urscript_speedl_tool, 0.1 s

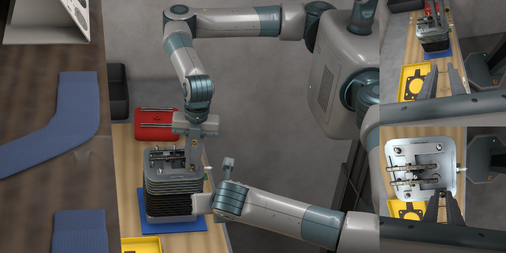R 82 1155 1432, 0 100 0, 100 0 -6, 16. L 117 1067 1164, -11 71 70, 99 0 15, 24. Base. Camera 1394, 4 58 81, 100 -6 0

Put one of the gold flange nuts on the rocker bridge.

speedl(in_tool([0.000, 0.000, 0.010, 0.00, 0.00, 2.01]), a=5) # right
rq_move(255) # right
speedl(in_tool([0.000, 0.000, 0.000, 0.00, 0.00, 0.00]), a=5) # left
rq_move(207) # left
set_base([0.000, 0.000, 0.00])
